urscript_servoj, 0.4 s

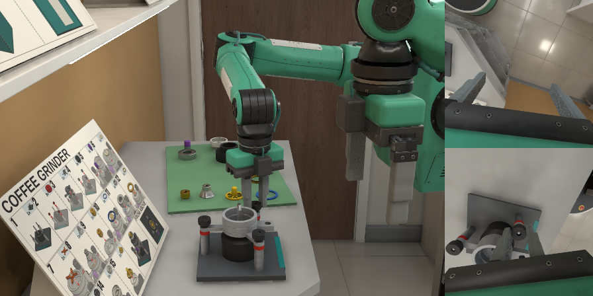R joints 99 4 -97 96 -81 83 165, 484 111 977, 0 0 -100, -96 -28 0, 25. L joints 166 80 -137 100 -74 116 -162, 430 559 1201, 0 0 -100, 0 100 0, 110. Torso joints 607. Camera 674 1087 1457, -12 -93 -34, -99 13 -3
servoj([1.7361, 0.0716, -1.6936, 1.6754, -1.4212, 1.4420, 2.8732]) # right
rq_move(197) # right
servoj([2.8940, 1.3910, -2.3926, 1.7382, -1.2976, 2.0180, -2.8248]) # left
rq_move(0) # left
set_torso([0.607])

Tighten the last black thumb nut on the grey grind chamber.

servoj([1.7181, 0.0732, -1.6744, 1.6764, -1.4362, 1.4621, 2.4456]) # right
rq_move(163) # right
